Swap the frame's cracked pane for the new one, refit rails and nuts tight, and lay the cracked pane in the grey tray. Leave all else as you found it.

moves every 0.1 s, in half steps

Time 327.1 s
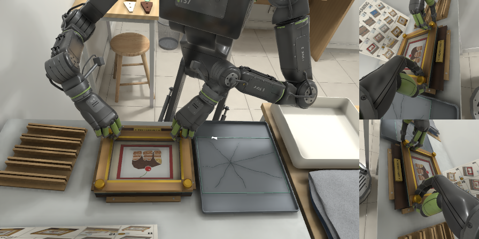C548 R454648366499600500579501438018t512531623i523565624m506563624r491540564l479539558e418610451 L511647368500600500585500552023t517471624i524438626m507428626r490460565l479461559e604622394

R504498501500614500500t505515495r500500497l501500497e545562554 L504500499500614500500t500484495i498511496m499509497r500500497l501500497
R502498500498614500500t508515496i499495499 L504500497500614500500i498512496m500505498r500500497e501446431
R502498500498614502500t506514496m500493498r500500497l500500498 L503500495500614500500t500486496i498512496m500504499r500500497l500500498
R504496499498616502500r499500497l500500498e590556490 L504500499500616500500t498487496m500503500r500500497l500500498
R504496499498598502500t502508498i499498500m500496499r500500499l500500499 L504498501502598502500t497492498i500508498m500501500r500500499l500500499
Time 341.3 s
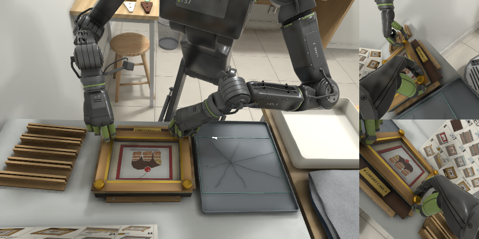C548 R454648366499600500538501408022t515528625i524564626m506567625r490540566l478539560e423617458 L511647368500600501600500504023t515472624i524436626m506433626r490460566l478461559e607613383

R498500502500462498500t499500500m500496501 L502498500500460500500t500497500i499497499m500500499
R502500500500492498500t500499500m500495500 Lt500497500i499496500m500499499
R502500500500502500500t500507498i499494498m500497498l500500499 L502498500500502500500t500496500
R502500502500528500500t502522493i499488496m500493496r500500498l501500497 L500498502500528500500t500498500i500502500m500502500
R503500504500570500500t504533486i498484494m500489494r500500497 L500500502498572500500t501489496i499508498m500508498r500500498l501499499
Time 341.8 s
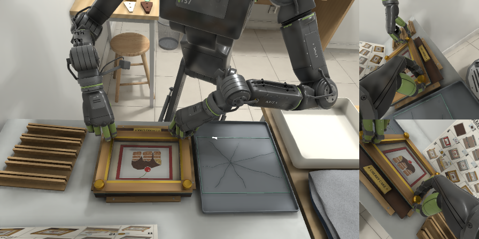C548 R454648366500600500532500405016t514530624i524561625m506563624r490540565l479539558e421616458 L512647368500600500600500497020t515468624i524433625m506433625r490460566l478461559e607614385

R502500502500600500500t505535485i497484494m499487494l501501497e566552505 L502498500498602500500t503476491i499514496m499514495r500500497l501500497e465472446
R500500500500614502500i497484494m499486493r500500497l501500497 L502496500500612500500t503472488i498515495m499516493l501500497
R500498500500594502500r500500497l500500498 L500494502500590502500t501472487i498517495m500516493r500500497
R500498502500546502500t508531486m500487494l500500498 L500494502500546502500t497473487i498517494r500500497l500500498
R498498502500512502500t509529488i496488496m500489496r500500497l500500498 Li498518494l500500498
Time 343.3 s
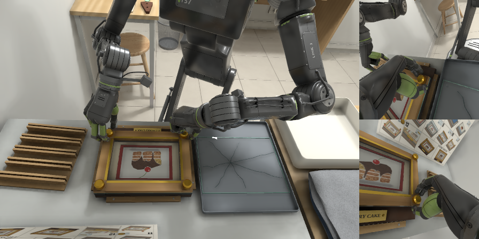C548 R454647366500600500462500407033t513523624i525570625m507572625r491540563l478539556e438627456 L512647367499600500574501432031t519475624i524429625m506428625r490460563l478461556e597608373

R500498502500474500500i498505501m500499501r499500502l501499502 L500500502500474498500t497502500m500501500r500500502
R502498502500426500500r500500502l500500502 L500500502502426498500r500500502l501500502
R502498502500396498500t501505500i501491500m500490500 L501500504500396500500t499495500i500505500m500505500l501500502
R501498504500388498500t501509500i501489500m500495500r500500501 L501500506500388500500t499496500m500510500e546528558
R498498502500410498500t500504500i501488500m500494500 L499498504500410502500t499496500i500505500m500505500l500500501
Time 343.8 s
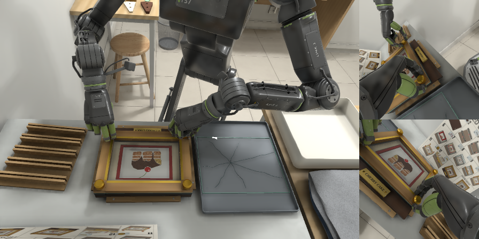C548 R455648366499600500528500404023t515527624i524567625m507565625r490540566l478539559e423618458 L512647368501600500600499493025t515473624i524433626m506433626r490460566l479461559e607612382

R498498500500456498500t500503500i500495500m500499500 L500498500500454502500t500496500i500501500m500499500
Rt500503499i500499499m500498499 L502498500500490500500i500499500m500498499
Rt501516495i499494498m499493497r500500498l501500498 Lt500496500
R502498502500524500500t502520493i498492497m499491496r500500497 L503500504498524500500t500496499i499504499m500504499
R502498502500566500500t502521493i498490497m499490496r500500497l501500497 L500500502498566500500t501484494i499511497m500511497r500499498l500499498
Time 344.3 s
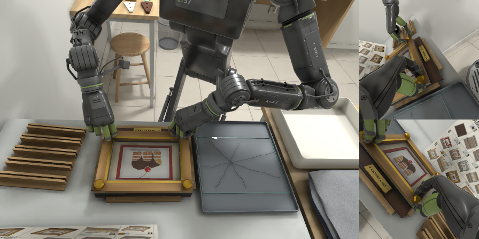C548 R454648366500600500534500406016t514531623i524562625m506563625r490540564l479539557e421615457 L512648368500600500600500499018t515468624i524434625m506434625r490460566l479461560e608613384

R502498502500600500500t503524491i498489496m500489495r500500497 L500498500500600500500t503473488i498517495m499516494r500500497l501500497e466470443
R502498500498614502500t505526490i498488496m500487495r500500497l501500498e583556488 L500498500500612500500t503470486i498517494m499516493r500500497l501500497
R500496500498596502500t507529488i498486495m500486494r500500497l500500498 L500496502500596502500t500472487r500500497l501499497
R500496502498550500500t508531486m499485493r500500497l500500498 L503494504500550502500t496472487i497517494m501513494r500500497l501500498
Ri497487495l500500498 L503494504500514500500t493473488r500500497l500500498
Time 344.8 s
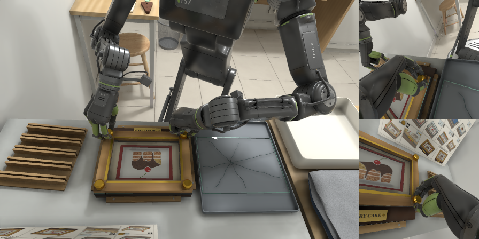C548 R455648366501600499462500407014t512532623i525560624m505562625r490540559l479539554e437626456 L511647367499600501574501433012t523464623i524436625m504439624r490460561l479460555e597608373

R500496502500504502500t508529488i497489496m500486494r500501497l500501498 Lt492474488r500500497l500500498
Rt508526489m501488494 Lt491474488m501512494l500500498
Rt508525490m501488495l500501499 Lt490475488i498516494m501511494r500499497l500499498
Rt504514495i498493498m500493497 Lt494486494i499509497m501506497r500500499l500500499
Rt500502500i500499500m499499500r500500501l500499501 Lt500499500i500501500m500501500r500500501l500500501
Rt499498500i500502500m499502500l500499501 Lt501502500i499497500m500499500
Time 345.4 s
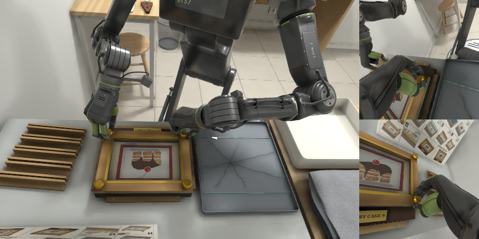C548 R455647366500600499462499408016t512531623i525561625m506562625r490541557l478540552e437626456 L511647367499600501574501432014t523465623i524436625m505437625r490460558l478460553e597608373

Rt500497500i500504500m499504500 Lt501504500i499495500m500497500
Rt501493500i500508500m500507500r500499502l500500501 Lt498508500i500493500m500494500r500500502l500500502
Rt503493500i499508500m501507500r500498503l501499502 Lt495510501i500494500m501493500l501501502
Rt502496500i499504500m501504500r500498503l501498503 Lt494507501i500499500m501496500r500500502l501502503
Rm501501500r500501504l501500504 Lt495503501m501499500r500500502l501501503
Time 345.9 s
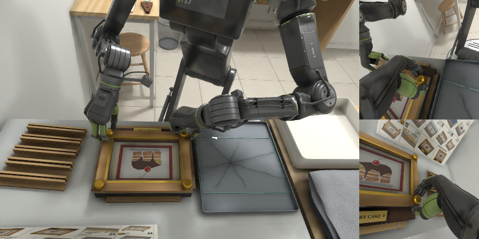C548 R455647366500600500461499408032t514523624i524570625m506571625r491539561l479538555e437626456 L512647367499600501574501432032t519476624i523428625m505429625r490460561l479461556e597608372

R498498502500476500500r500501504l500501503 L500500502500478500500t496501500r500500502l500500502
R498500502502430500500t501500500l500501503 L502498502500432498500r500500502l500500502
R498500502500396500500t501509501i500491501m500490501r499500503l500500502 L505498503500398498500t499495500i500509500m501510500r500500503l500499502
R499500504500388498500t501506500i500498500m500497500r499500501 L501498506500388500500t499491500e550526557
R499500504500406498500t502519495i499491497m500491496r500501498l500500498 L499498504500406502500t500492499i500502500m500502499
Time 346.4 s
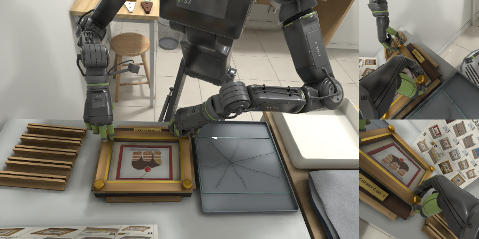C548 R455647366499600500517500401024t515527624i524566626m506566626r490540566l479539559e423617458 L512647368500600500598500481026t515474624i524433626m506432626r490460565l479461559e607611381

R498500500500452498500t503530488i498486495m499487493r500500497l501500497 L502498500500450500500t502483495i499505498m499507496r500499498l500500498
Ri498485496m499486495r500500497 L504498497498488500500t503474489i498510495m499512493r500500497
R502496500500502498500r500500497l501501497 L502498498498502500500t503475488i498514494m499513494l501500497
R502498500500520500500t502528488r500500497 L502496500500520500500t503473488i497518494m500516494r500500497
R502500502500562502500t502529487i498487495m501488494r500500497l500500498 L502496498498562500500l501499498
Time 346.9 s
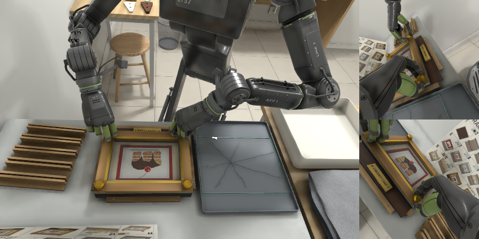C548 R454648366500600500541500409015t515532623i524562625m505562624r490540561l479540555e420615458 L512647368500600501600500507015t516465622i524435624m506435624r491460562l479461556e608612384

R502500502500598502500t503530487i498486495m500487494r500501497l500500498e558550507 L502496498498598500500r500500497l500500498e469470447
R500500500500614500500 L502496500500614500500t499473488m500514494r500500497l500500498
R498498500500600500500 L503494504502600500500
R498498500500556502500t508529487i497488496r500501498l500501498 L503494506502556500500t494474488i498520493m500511495r499499497l500499498
R496498503500520502500 L505494507500520500500
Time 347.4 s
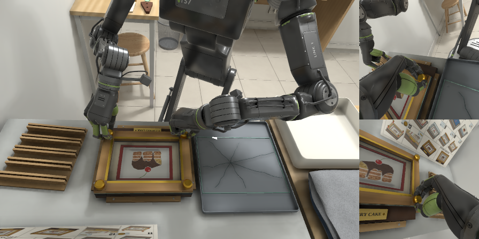C548 R455648366501600500466500406014t510533623i525561624m505562624r490541558l479540553e436626456 L511647366499600500577500436013t523464623i523433625m505438624r491460559l479460554e598607372

Rt511528488i497490496m501488494 Lt491475488l500499498
Rt511527489m501488495r499501499l500501499
Rt506517495i498494498m500492497r500501500l500501500 Lt494485494i499513496m501506497
Rt500503500i500498500m499498500r500500501l500500501 Lt499497499i500502499m500501499l500500501
Rt499499500i500501500m499501500r500499501l500499501 Lt501502500i500498500m500498500
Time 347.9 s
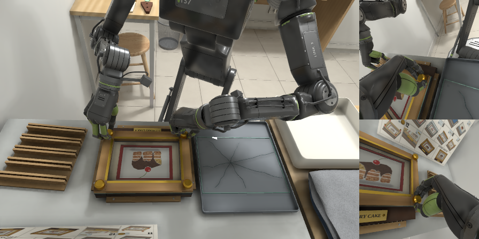C548 R455648366501600500462500407015t511532623i524562625m506563624r490542556l478542551e436626456 L511647367499600499575500433013t522464623i524433625m504438624r490459557l478459552e598607372

Rt499497499i500503500m499504500 L504494507t500504500i499496500m500496500
Rt500493499i500506500m499507500r500499501l501499501 Lt499509500i499494500m501493500r500500502l500500501
R500498502t503492500i500508500m500506500r500500503l501499504 Lt495510501m501493500r500502503l500500502
Rt504495501i499508500r500499504l501499503 Lt494508501i500499500m502494500r500501505l501502503
Rm501501500 Lt495504501i501502500m502498500l501502503
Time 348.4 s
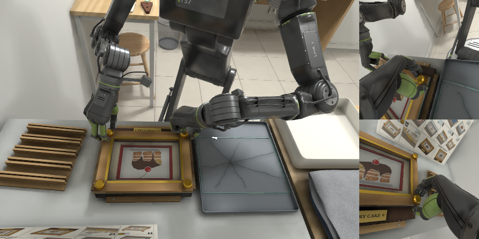C548 R454648366500600500462500408032t513523623i524571625m505570625r490541560l479540555e436626456 L512647367499600500574500432033t519475624i523427625m505428625r490461560l478460554e598607372

R500498500500482500500i499500501m501500501r500500502l500500502 Lt497502501l500500502
R502498502500436500500m501500501r500500502l500500502 Li500501500m500501501r500500502l500500502
R502498502500398500500t501509501i500493501m501492501r500500505l500500504 Lr500500502
R501500504500388498500t501510501i500489500m500495500r500500504 Lt499500500r500500502l501500502
R498500502500402498500t501504500i500494499m500494499 Lr500500502
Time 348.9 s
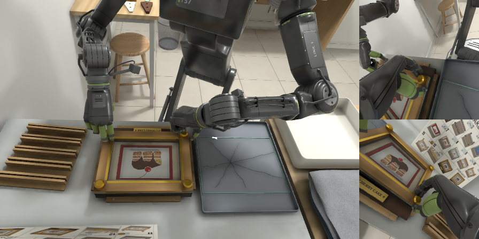C548 R455647366499600500524500403022t515529625i524566626m506565626r490540566l478539559e423617458 L512647367499600500574500432034t516477624i524429625m506429626r490460564l478461558e598607372

R498498502500446498500t500501499i500498499m500498499 Ll500500502
Rt500511496i499496498m500494498r500500499l501500499 Lr500499501
R502498502t502524492i499490497m499489496r500500497l501500497
R502498502500516500500t503528489i498487496m499487494 Ll501500500
R502498502500558500500t503523492i499490497m499490496r500500497l500500497
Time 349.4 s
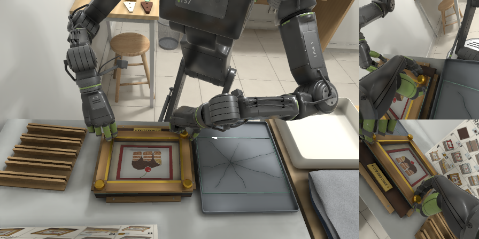C548 R454648366500600500542500409016t514531624i523562625m506562625r490540564l479539557e420614457 L512647367499600500574500432034t515477624i524429625m506429626r490460566l478461560e598607372

R502498502500596500500t504526490i498489496m500488495r500500497
R502498500500612502500t507529489i498488496m500486494r500500497l500500498e578558491
R498498500500602502500t508532486i498487495m499482491r500500497l501501498
R496498503498560502500t510531487i498489496m498482492r500500497l501501498
R496498503500520502500t511529488i498491497m498483493l500501498
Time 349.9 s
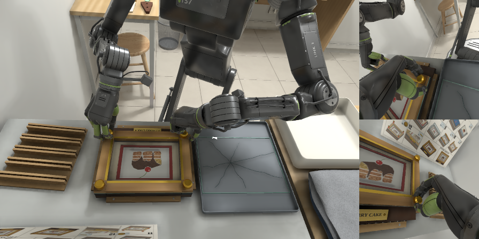C548 R455648365500600499463499407014t510532623i524558624m506564625r490540559l479540554e435625456 L512647367499600500574501432034t515477624i524429625m506429626r490459566l479461559e598607372

R496496503500504500500t512527489i498493498r500501498l500500498
Rt512525490m501485493l500501498
Rt511523491i498493497r499501498
Rt510519493i498493497m500487494
Rt504509498i499497499m499494498r500501500
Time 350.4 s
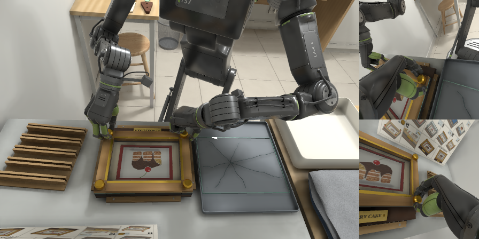C548 R455648366500600499462499407014t512532624i524560624m506563625r490541556l479541551e436626456 L512647367499600500574500432034t515477624i524429625m506429626r490459566l479461559e598607372

Rt499500500i500500501m499500500r501500501l500499501
Rt499498500i500502500m500503500
Rt499497500i500504500m500505500
Rt501493500i499508500m500508500r500499502l500500502
Rt503492500i499508500m501504500r499500504l500500503
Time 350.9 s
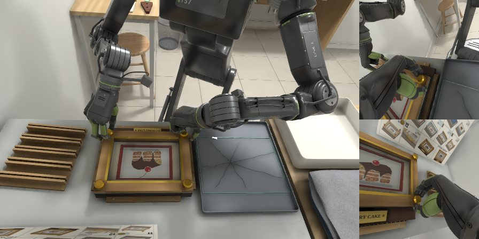C548 R455647366500600499462499408025t511527624i524566625m505569625r491541558l478541552e436625456 L512647367499600500574500432034t515477624i524429625m506429626r490459566l479461559e598607372

Rt503495500r499499503l500499503
R500498502500498500500t502499500i500501500l501498503
R500500502500464500500r500500502l501498503
R500500502502418500500t501503500m500498500r500500505l501500504
R498498502502392500500t501510500i500491500m500495500
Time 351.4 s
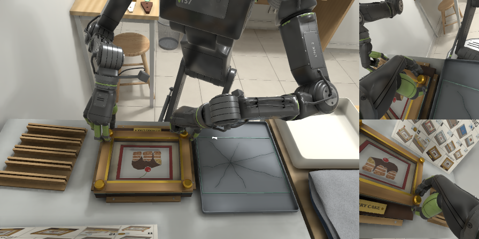C548 R455648366499600500490500400031t515523624i524570625m506570625r490540563l479539558e429622458 L512647367499600500574500432034t515477624i524429625m506429626r490459566l479461559e598607372

R498500502500386498500
R498498502497418496500t500503500i500496500m500495500
Rt500498500m500495500
Rt500501500i500499500m501500500
Rt501515496i499492498m500496498r500500498l500500499
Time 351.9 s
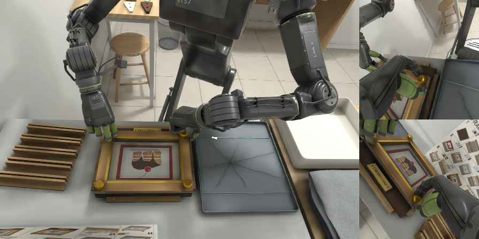C548 R454648366500600499546500411021t515528624i524564625m506563625r490540566l479539559e419613457 L512647367499600500574500432034t515477624i524429625m506429626r490459566l479461559e598607372

R502500502500530500500t502525491i498487496m500491495r500500497l500500497
R502500502500574500500t502520493i498490497m499492496r500500497
R502500502500604502500t504522492i498489496m499491496r500500497l501500497
R500500500500616502500t507525490i498488495m499489495r500500497
R500498500500588502500t510528488i497486495m500487494r500500497l501501498
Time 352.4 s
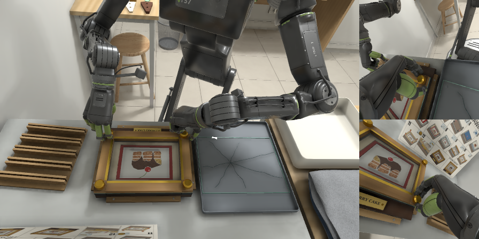C548 R455648366500600500490500400014t509533623i524561624m506563624r490540562l479539556e430622457 L512647368500600500574500432034t515477624i524429625m506429626r490459566l479461559e598607372

R500496502500542502500t514530487i497486495m500486494r500500497l500500498
Rt516529487l500500498
Rt518529488r500501497l500500498
Rt517525490i497488496m499488495 Lt500501500i500499500m500499500
Rt509512497i498494498m500494498r500500499
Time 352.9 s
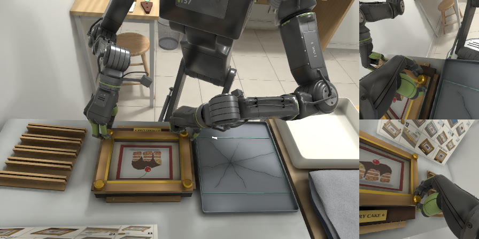C548 R454648366500600500462499407012t506534622i525560624m506562624r490540558l479540553e434625456 L512647367499600500574500432034t515477624i524429625m506429626r490459566l479461559e598607372

Rt499500500i499500500m500501500r500499502l500500501 Lt500501500
Rt499498500i500502500m501503500
Rt500496500i500504500m500505500r500500501
Rt504489500i500509500m500510500r500500502l500500502
Rt508488501i499511500m500509501r500500503l501499503
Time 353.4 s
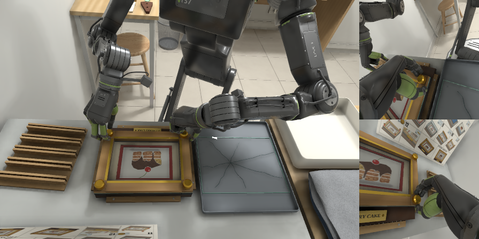C548 R454647366500600500462500408028t507526623i526568625m506570624r491540560l479540554e434625455 L512647367499600500574500432036t515478624i524428625m506428626r490459566l479461559e598607372

Rt507492502i498506501m500504501r500500504l501498503
Rt505497501r499501503l501499503 Lt500501500m500499500
R500490500t503498500i499501500m500502500r499501503l500500502 L500490502t500502500i500498500m500498500
R500478502t502499500i500502500r500500502 L500476502t500502500
R502464502r500500502l500500501 L500464500
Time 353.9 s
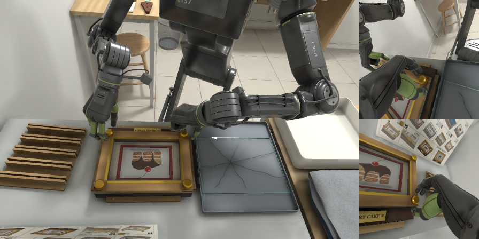C548 R454644366500600500462500408040t515519624i524574625m506574625r490540565l479539558e434624454 L512644367499600500574500432039t515480624i524426625m506426626r490459566l479461559e598606371

R502456502l500500501 L500456502
R494456501500492500500 L507456503502490500500
R482460502500482500500 L517462503502476500500
R468466502500468500500 L532468506500456500500
R456468503500452498500 L544472508500436500500
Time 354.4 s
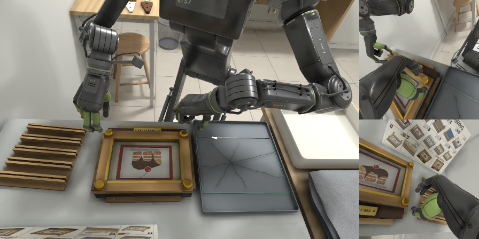C548 R450634365499600500480500402040t515519624i524574625m506575625r490540566l479539559e428620452 L517634368499600500588501453039t515480624i524426625m506426626r490459566l479461559e605602372

R448470504500442498500 L553474510500422500500
R444472503500438498500 L555476510500416500500
R447476502500446500500 L549478509502426500500
R457480500498456500500 L538482507502440500500
R474488501500472498500 L524490506502462500500
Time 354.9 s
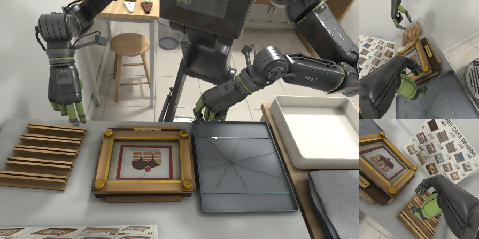C548 R436629366499600500528500404040t515519624i524574625m506575625r490540566l479539559e415609457 L529628369499600500599501517039t515480624i524426625m506426626r490459566l479461559e626595383

R490496502500488498500 L511496504500484500500
L502498502
hold
hold
R500498502
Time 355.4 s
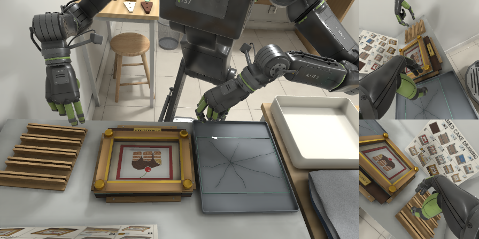C548 R436629366500600500530500405040t515519624i524574625m506575625r490540566l479539559e414608457 L530628370499600500598501520039t515480624i524426625m506426626r490459566l479461559e628594384

hold
hold
hold
hold
hold
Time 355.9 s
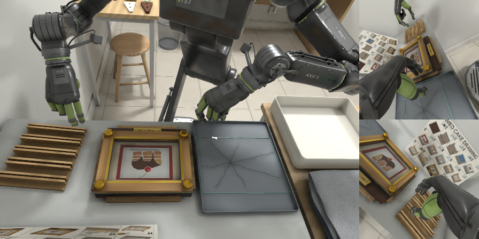C548 R436629366500600500530500405040t515519624i524574625m506575625r490540566l479539559e414608457 L530628370499600500598501520039t515480624i524426625m506426626r490459566l479461559e628594384

done
